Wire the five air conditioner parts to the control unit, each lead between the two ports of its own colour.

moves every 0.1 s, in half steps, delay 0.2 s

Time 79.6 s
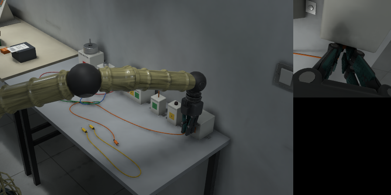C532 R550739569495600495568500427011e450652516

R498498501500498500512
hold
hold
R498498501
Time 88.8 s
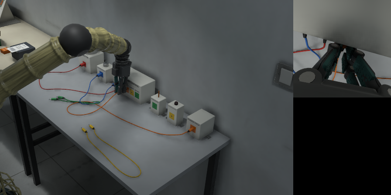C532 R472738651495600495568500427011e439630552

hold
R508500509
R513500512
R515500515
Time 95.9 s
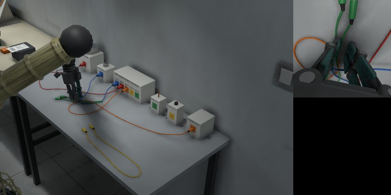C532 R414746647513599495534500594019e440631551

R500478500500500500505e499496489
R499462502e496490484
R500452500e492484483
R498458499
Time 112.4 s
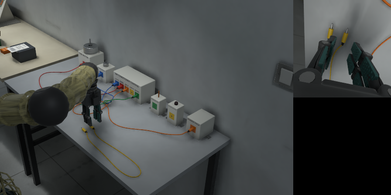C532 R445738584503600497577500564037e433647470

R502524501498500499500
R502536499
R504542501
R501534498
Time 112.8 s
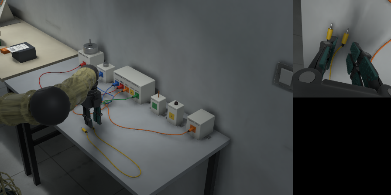C532 R445742584503600496577500564033e434648472

R500522500e507510504
R500512500e504508501
R500506500e501504502
Re500502500
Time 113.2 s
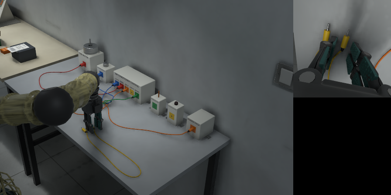C532 R446748584503600496577500564033e435650473

R498502499498500499500
R500502500498500499467
hold
R498502499
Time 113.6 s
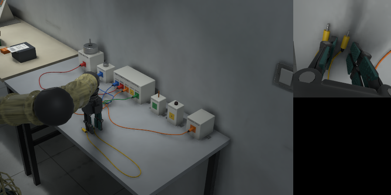C532 R446748584503600496577500564029e435649474

hold
hold
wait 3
R499490502
R499478502
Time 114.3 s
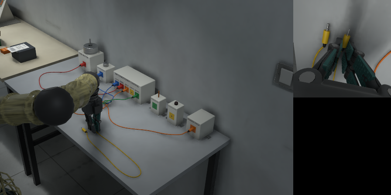C532 R446749584503600496577500564011e435649474

R502464507500504500500
R506454514500512500500e495482505
R517458536500530500500e503470534
R527470558498548499500e512456566
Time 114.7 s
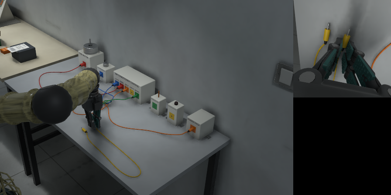C532 R446741585503600496579500561011e434647474

R535480574498564499500e517450592
R540484584501572498500e516452602
R541486589501574496500e514458604
R542488587501576498500
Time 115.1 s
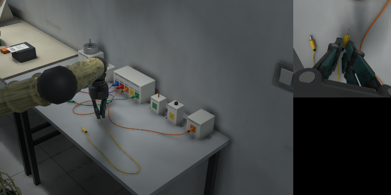C532 R454736600500600494598501520011e437636493

R544488587502576499500
R542488587502576499500e504476595
R542488587501574498500e502482594
R541494582501570498500e501486590
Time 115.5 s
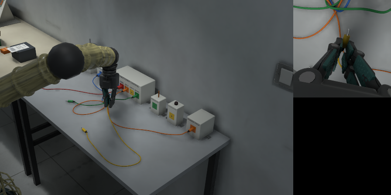C532 R463733620497600495593501463011e439629515

R537504569501554498500e503496576
R531518551501536498500e506506558
R526530532501518498500
R521534521
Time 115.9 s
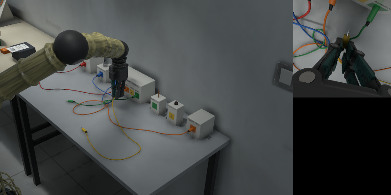C532 R471734635496600495570500428011e440628533

R513530512
R508518509
R503508503
hold
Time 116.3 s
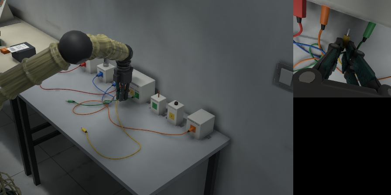C532 R475741638496600496568500427011e442631538

hold
hold
R500496506
R501492511499502502500
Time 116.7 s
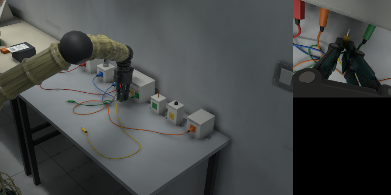C532 R475741638496600496568500427011e442631538

R504488516497502503500
R509488519497500503500
R511492520
R512496516
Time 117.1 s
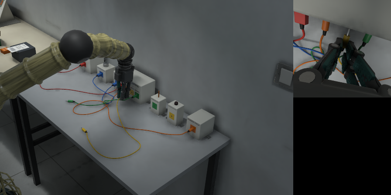C532 R476739641494600494568500426011e442632542

R511498512e505510510
R510500509
hold
hold
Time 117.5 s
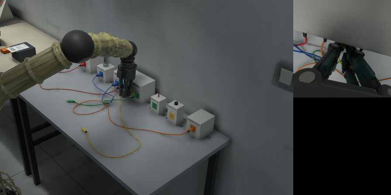C532 R478738644494600494568500427011e442633544

hold
R507502506
R511502512
R515502515
R516502515
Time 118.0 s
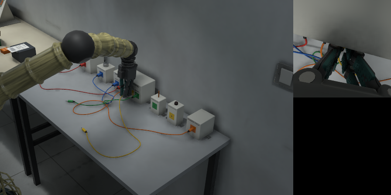C532 R479738644493600494568500426011e443634545

R513502512
hold
hold
R505500504
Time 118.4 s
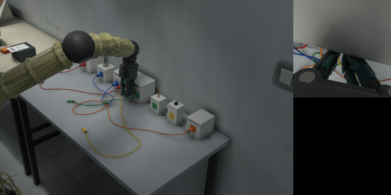C532 R480738645492599493568500427011e443635547

R498500499
hold
R498498499
hold
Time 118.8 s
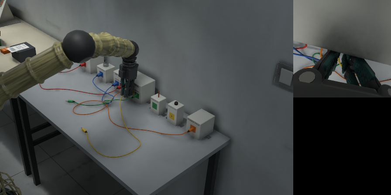C532 R480739645494600494568500426011e443634546

hold
R498498499500500500512
hold
hold
hold
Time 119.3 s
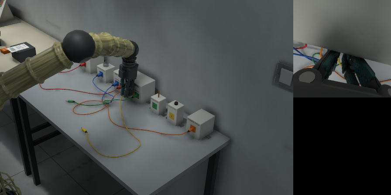C532 R479738645493600494568500426022e442634546

R498496499
R496488499
R492476491500498500500
R485466479500492500500e495486467
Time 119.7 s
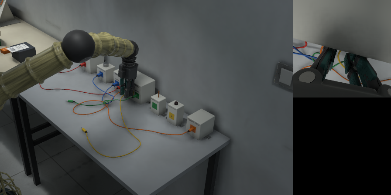C532 R479737645494600494568500426023e442633545

R472470459500478500503e495486445
R460484437501460498500e495486424
R450496419502448499503e495492407
R445504409502442501500e494500396
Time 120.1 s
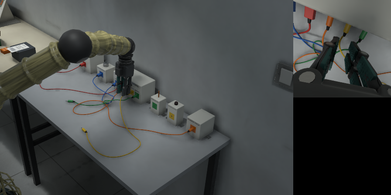C532 R473732636496600494579500439026e441630534

R442508406501438502500e495510393
R440510404500436500500e493516388
R440510404500436500505e491522387
R440510404501438502500e486530388
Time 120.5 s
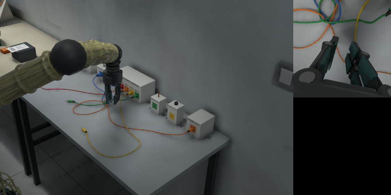C532 R461734616499600494598499481028e439631510

R442510404501438502500e483538385
R440510404499436502500e481548386
R442510406499438502504e477556385
R446510412499442502500e474564387
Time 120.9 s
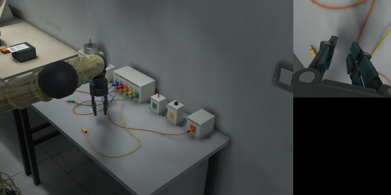C532 R448736595502600496596499529033e435639484

R454508427499450502500
R469506449499466502500
R482502474499482502500
R493500490
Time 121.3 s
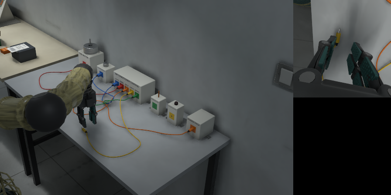C532 R438738579503600498579499561037e430652464

R499500498498498499500
hold
hold
R500510500498500501496
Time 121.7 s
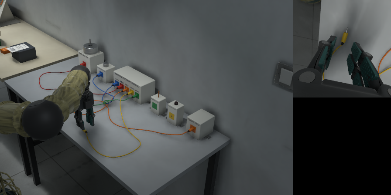C532 R437738577503600498577499564037e430653462

R500522500
R502536501498500499500
R502542501499500498500
R502534501
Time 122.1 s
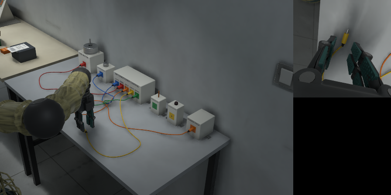C532 R438743577502600496577501564037e431653464

R500522500
R498512499e504510501
R498506499
R500502500
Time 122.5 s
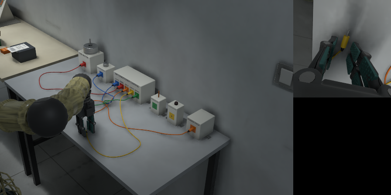C532 R438748577503600496577500564033e432654465

hold
R499502502498500499467
hold
hold
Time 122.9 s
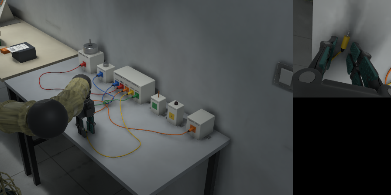C532 R438748577503600496577500564027e432654465

R500500500500500500500
hold
R500500500
hold
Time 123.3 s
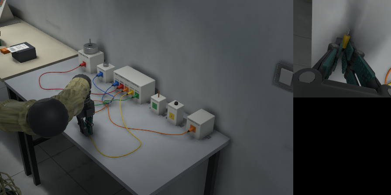C532 R438749577503600496577500564011e432654466

hold
R500490500
R500478500500502500500
R506464502500504500500
R518454501500510500500
R549458504500526500500e496490501
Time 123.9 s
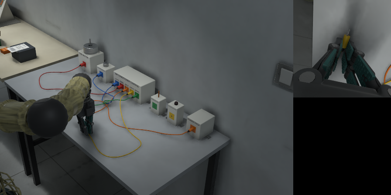C532 R438746577503600496578500563011e431653465

R577472506498542499500e504488514
R600484508498554499500e510484524
R612488509501560498500e512482532
R614488508501562498500e512480537
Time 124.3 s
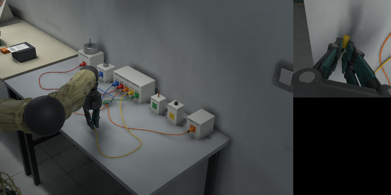C532 R451738578501600495590501543011e432650467

R617488506499562498500e515480542
R619488507499562498500e517480549
R616490508499562498500e519482551
R616490508499564496500e519484556
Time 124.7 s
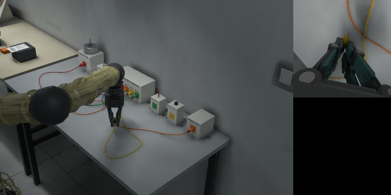C532 R477735579498600494600501497011e435646476

R616490508499564496500e520486560
R614490510501560498500e522490562
R609494510501558498500e523496565
R590504511499546498500e522504560
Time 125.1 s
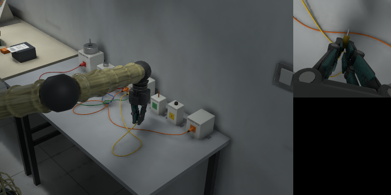C532 R502733581496600495587501451011e440643489

R569518513499530496500
R545530517499516496500
R526534520
R512530516
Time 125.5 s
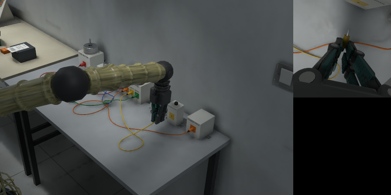C532 R521735583495600496569500427011e445645502

R507518510
R503508505
hold
hold
